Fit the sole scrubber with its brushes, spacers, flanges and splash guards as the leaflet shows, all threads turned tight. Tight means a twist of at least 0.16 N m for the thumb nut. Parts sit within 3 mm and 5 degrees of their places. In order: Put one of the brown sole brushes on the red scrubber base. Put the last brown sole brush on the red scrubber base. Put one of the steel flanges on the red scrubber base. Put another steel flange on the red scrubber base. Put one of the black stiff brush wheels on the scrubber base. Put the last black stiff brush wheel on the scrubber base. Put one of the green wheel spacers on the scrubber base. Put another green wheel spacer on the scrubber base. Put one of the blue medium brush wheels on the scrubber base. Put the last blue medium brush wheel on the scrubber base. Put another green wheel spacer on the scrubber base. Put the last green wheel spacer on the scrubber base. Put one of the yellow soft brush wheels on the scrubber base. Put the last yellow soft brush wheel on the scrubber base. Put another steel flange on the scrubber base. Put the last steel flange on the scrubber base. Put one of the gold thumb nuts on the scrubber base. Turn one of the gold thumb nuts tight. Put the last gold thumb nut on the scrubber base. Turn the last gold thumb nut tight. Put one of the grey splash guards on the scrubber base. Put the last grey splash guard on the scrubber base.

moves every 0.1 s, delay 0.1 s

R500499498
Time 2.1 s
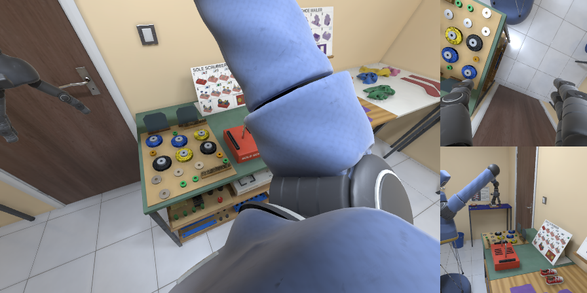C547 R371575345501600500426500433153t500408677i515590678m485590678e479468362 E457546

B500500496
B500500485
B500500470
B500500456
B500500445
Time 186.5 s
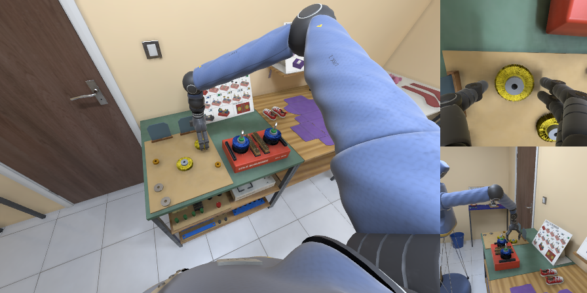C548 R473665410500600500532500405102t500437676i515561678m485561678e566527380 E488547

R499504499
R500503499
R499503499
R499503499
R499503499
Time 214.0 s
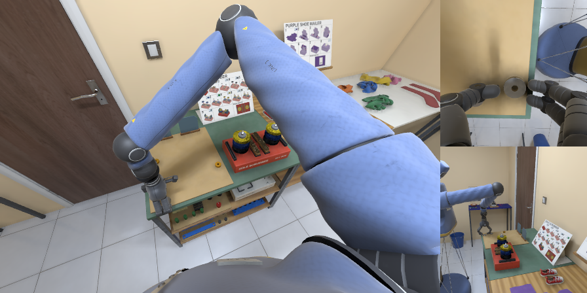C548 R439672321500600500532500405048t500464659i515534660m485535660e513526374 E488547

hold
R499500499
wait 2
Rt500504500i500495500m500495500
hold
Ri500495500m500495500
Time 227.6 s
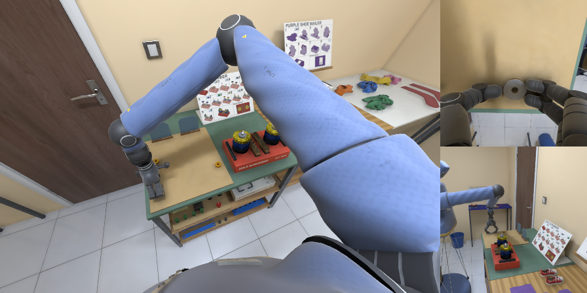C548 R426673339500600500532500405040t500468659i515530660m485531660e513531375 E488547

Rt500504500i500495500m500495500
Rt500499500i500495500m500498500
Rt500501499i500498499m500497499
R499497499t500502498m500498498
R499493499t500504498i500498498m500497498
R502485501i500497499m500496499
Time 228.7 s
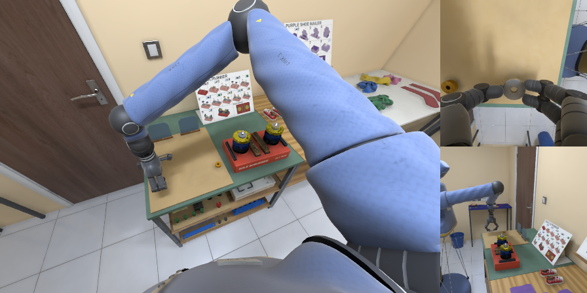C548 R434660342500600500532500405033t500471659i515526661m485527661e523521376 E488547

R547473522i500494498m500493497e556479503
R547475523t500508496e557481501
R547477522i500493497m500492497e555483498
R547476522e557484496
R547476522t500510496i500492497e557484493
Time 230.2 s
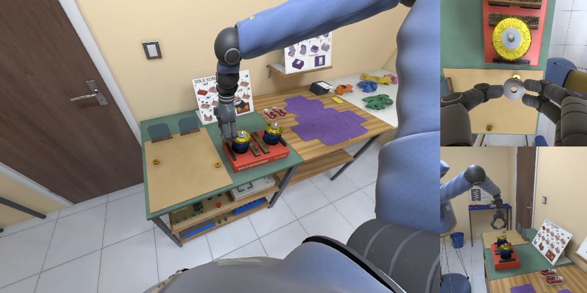C548 R509622378499600500532500405033t500471659i515526661m485527661e609496359 E488547

R541493519e533504484
R530503514
R516510508
R505511502
hold
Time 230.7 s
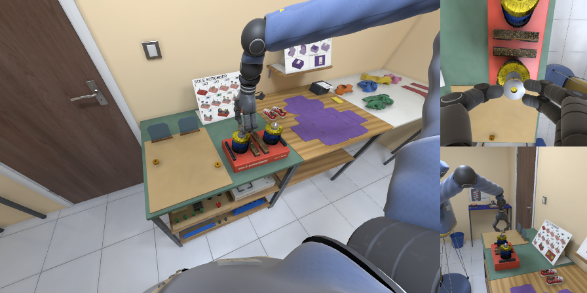C548 R527621387499600499532499405033t500471659i515526661m485527661e624498351 E488547

hold
R499498498
hold
hold
hold
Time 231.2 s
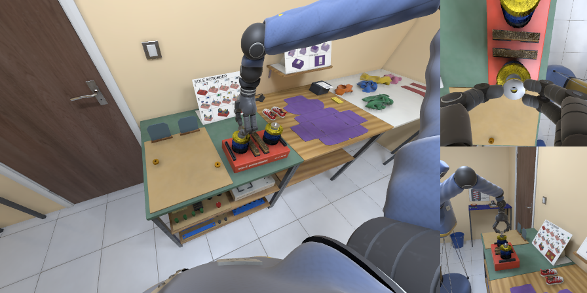C548 R528622387500600500532500405033t500471659i515526661m485527661e624499352 E488547

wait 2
R498499499
R498501499
R499503499
R499503499
R499503499
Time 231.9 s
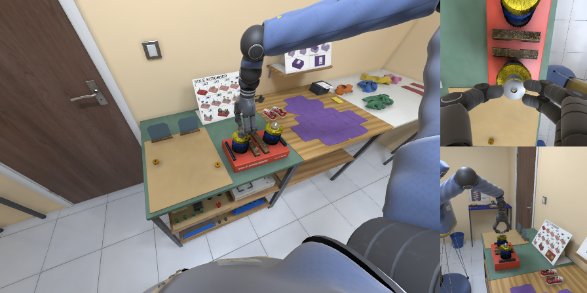C548 R528624387500600500532500405033t500471659i515526661m485527661e624500352 E488547

R499504498
R500504498
R500504499
R499504499
R499504499
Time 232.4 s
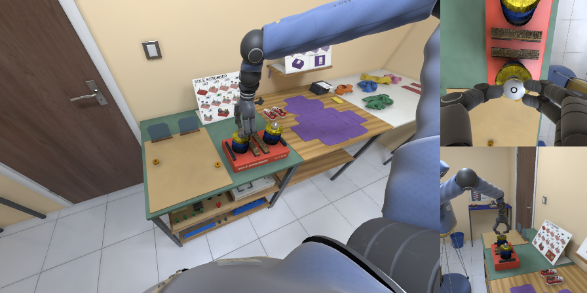C548 R528627387500600500532500405033t500471659i515526661m485527661e624501353 E488547

R499504499
R499504499
R499504498
R499503498
R499502499e500501501
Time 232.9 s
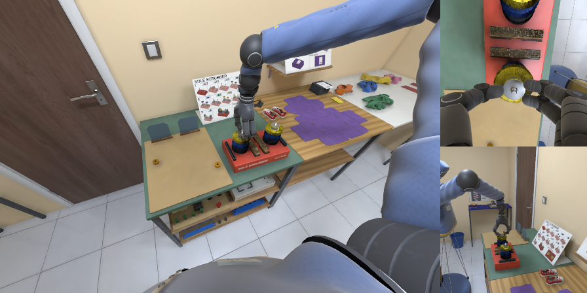C548 R528630387500600500532500405033t500471659i515526661m485527661e623503354 E488547

R499501499
hold
R499498499
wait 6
Rt500504498i500496499m500496499
R499497498t500499500i500501500m500501500
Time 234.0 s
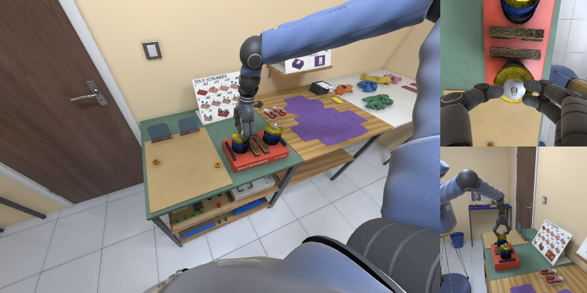C548 R528630387500600500532500405033t500471659i515526661m485527661e623503354 E488547

R499489498t500498500i500502500m500502500
R498481498t500497500i500503500m500503500
R493478495t500495500i500505500m500505500
R486482491500499500500t500497500
R477496487500497500500i500503499m500502499
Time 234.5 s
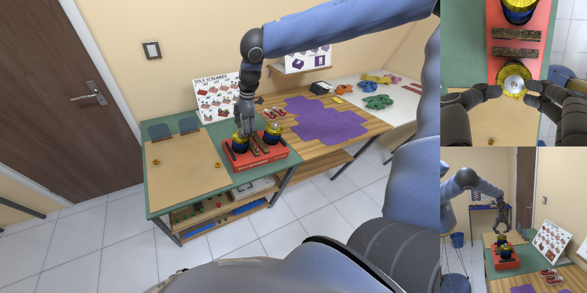C548 R527624387500600500532500405039t500468659i515529661m485530661e623500353 E488547

R470513484500495500500i500501499e475502515
R465527482500492500500
R464534481500490500500
R467539481500488500500
R470541482500488500500e467523523
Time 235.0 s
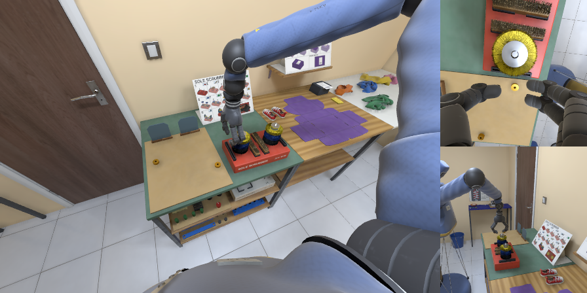C548 R512633379500600500542500409043t500467659i515532660m485531660e609502361 E488547

R473544484500488501500e469525521
R476546486500489501500e472530520
R483546489500492501500e478532517
R489544493501495501500e483532514
R494534496
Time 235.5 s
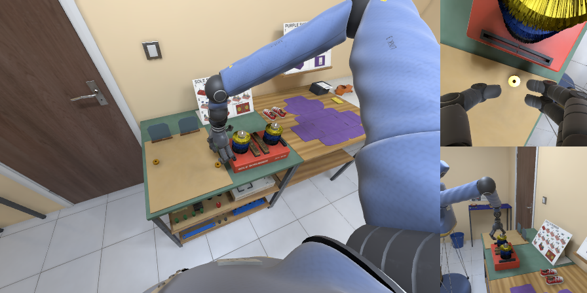C548 R499657372501600499560499420043t500467659i515532660m485532660e592515373 E488547

R498522498
R500510499500500500500
hold
hold
hold
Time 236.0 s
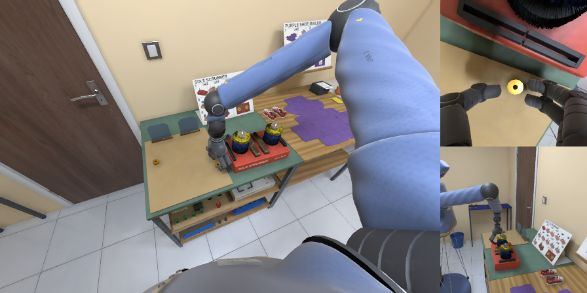C548 R497668371500600499561499421043t500467659i515532660m485532660e588523376 E488547

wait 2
R499501498
R500503497
R500504497
R500504498
R499505499
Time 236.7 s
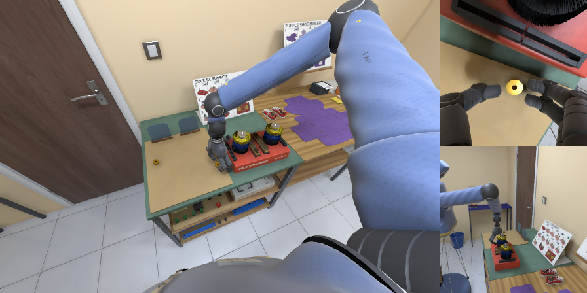C548 R497670370500600499561500421043t500467659i515532660m485532660e588524376 E488547

R499505499
R499505499
R500504499
R500504499
R499504500
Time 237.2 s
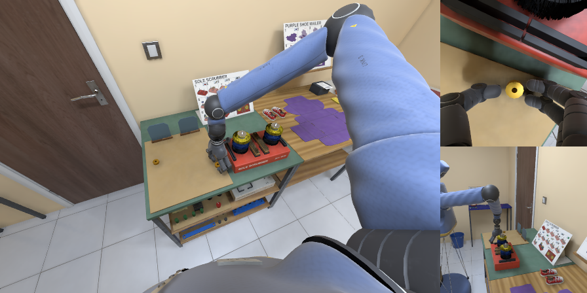C548 R497672370500600499561499421043t500467659i515532660m485532660e588526377 E488547

hold
R499500499
hold
hold
R500499499t500505500i500496500m500496500
Rt500506500i500495500m500495500
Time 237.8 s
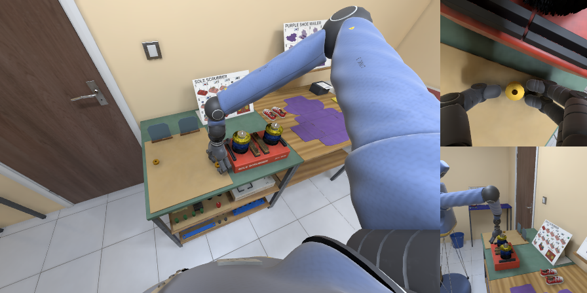C548 R497674370500600500561500421041t500467659i515531660m485531660e587528377 E488547

Ri500495500m500495500
Rt500504500i500495500m500495500
Ri500495500m500495500
Ri500495500m500495500
Rt500503499i500495500m500495500
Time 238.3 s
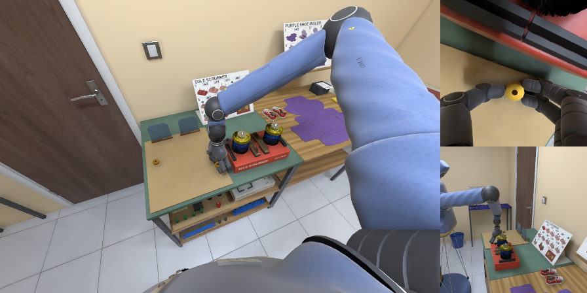C548 R497674370500600500561500421028t500473659i515524660m485524660e588528377 E488547

Rt500498499i500501500m500495500
Rt500500499i500499499m500499499
Rt500503498i500498498m500498498
Rt500505498i500496498
Rt500503499i500498500m500500499
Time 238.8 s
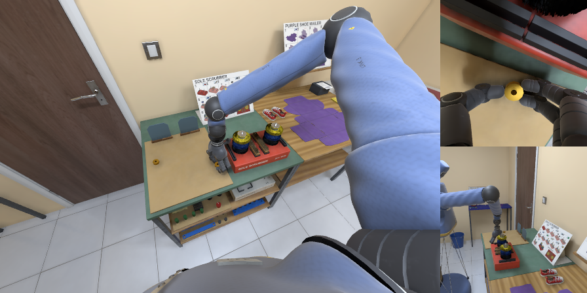C548 R497674370500600500561500421026t500473658i515523659m485521660e588528377 E488547

R499498499i500498500m500499500
R499494499t500503499m500498499
R500488499i500497499
R500476499t500504499i500495499m500496499e506484495
R501465499i500495498e509476492
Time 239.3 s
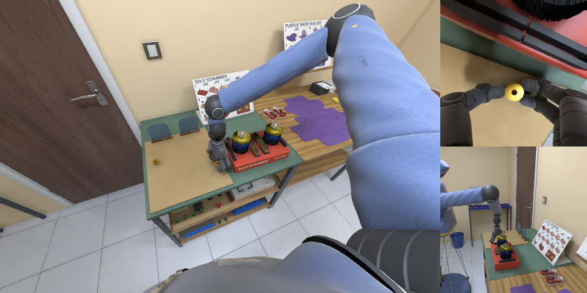C548 R498671370500600499561500421026t500474658i515523660m485522660e588526377 E488547

R503453501500499500500t500505498m500496499e514469488
R507446503500499500500i500495498e520466484
R513443505500498500500t500506498m500496499e526464480
R519445507500498500500e530468478
R525449510500497499500t500506498i500494498m500495498e534472477
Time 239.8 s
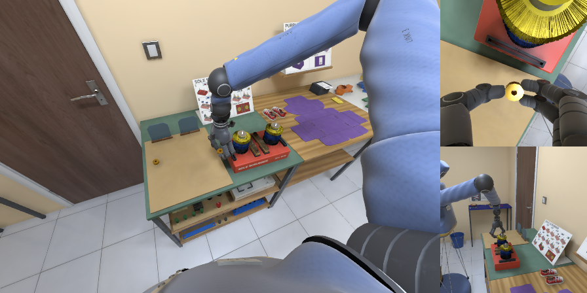C548 R502645372499600500563501422024t500475658i515522660m485521660e597509369 E488547

R531453512499497499500e537477475
R536459515499496499500e540482474
R541464518500496499500e542487473
R545470519500497499500e542494474
R547476520500497499500e541497474
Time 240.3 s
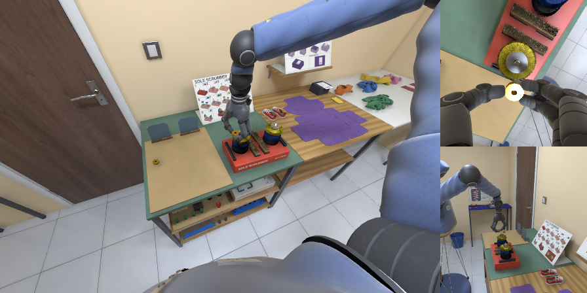C548 R521623381500600500568500426024t500475659i515521660m485521660e616497355 E488547

R549481521500497499500e539500475
R550484522500496499500e537503476
R551487522500496499500e534505477
R552490522500497499500e532507478
R552493522501498499500e529509480
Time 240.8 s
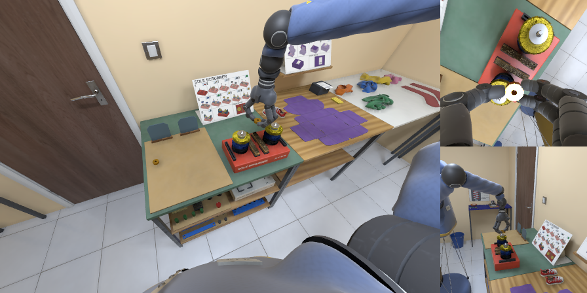C548 R547615392499600499572500431024t500475659i515521660m485521660e637497341 E488547

R551498522501498499500e526511482
R546507520e521515488
R537515516e515516494
R522519510e507513500
R508518503
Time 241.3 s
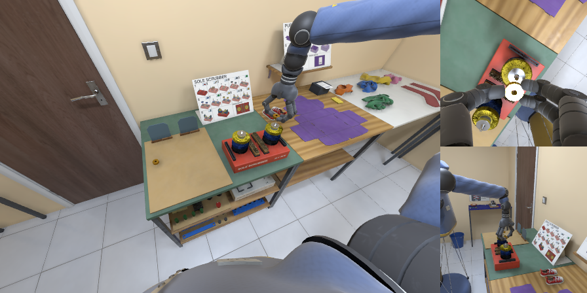C548 R571619402499600499574500433024t500475659i515521660m485521660e649503332 E488547

R501510500
hold
hold
R499498498
hold
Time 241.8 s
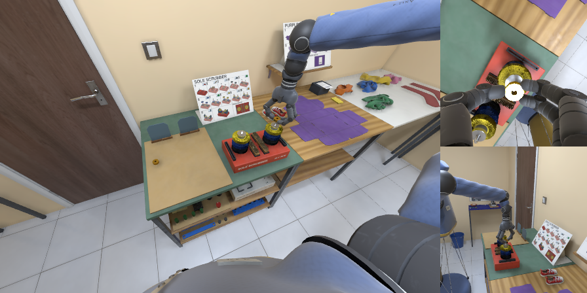C548 R572623403500600500574500433024t500475659i515521660m485521660e650505333 E488547

hold
R499499499
R499501499
R499503499
R500504499
R500505499
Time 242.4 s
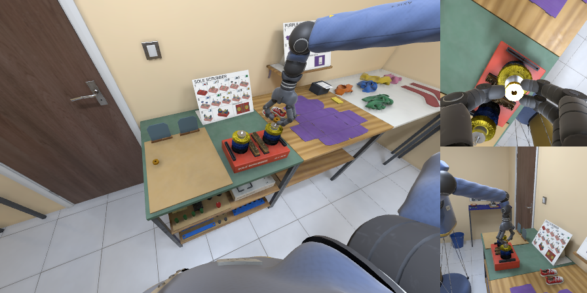C548 R572624403500600500574500433024t500475659i515521660m485521660e650506333 E488547

R499505499
R499504499
R499504499
R499503499
hold
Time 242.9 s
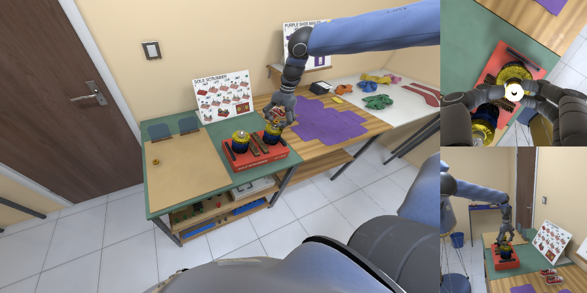C548 R572627403500600500574500433024t500475659i515521660m485521660e650507334 E488547

R499498499
hold
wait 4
R499498500500511500500t500506498i500493497
R499498500500524500500t500507498m500494498
R499498499500537500500
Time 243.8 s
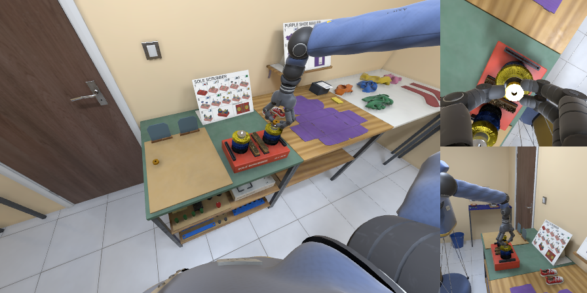C548 R572627403500600500566500425024t500475659i515521660m485521660e650508334 E488547

R500499499500545500500e503508501
R500499499500549500500
R500498499500550500500e502507501
R500499499500550500500
R499499499500549500500e503508501
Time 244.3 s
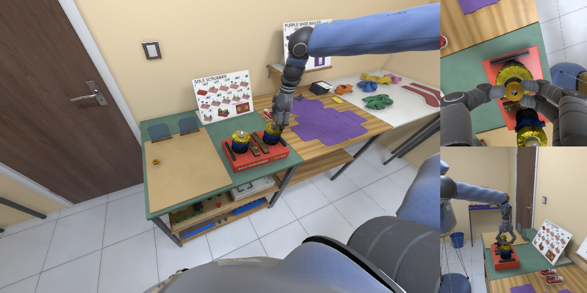C548 R572627403500600500489500401024t500475659i515521660m485521660e652511334 E488547

R499499498500549501500
R499498498500549501500e503507500
R499498498499550500500
R499499498499550500500e500506502
R499499498500550500500
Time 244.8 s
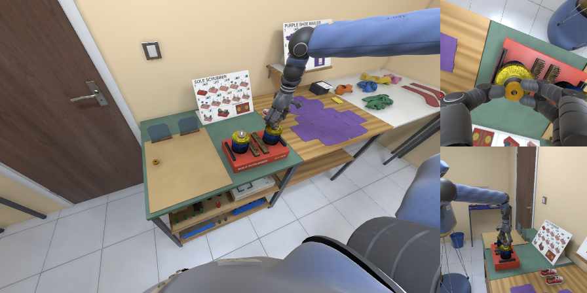C548 R572628402500600500415500447024t500475659i515521660m485521660e653515334 E488547

R499498498500549500500e503507500
R499499498500549500500
R499499499500549500500e502506501
R498498499500550501500
R498498499500550501500e502506500
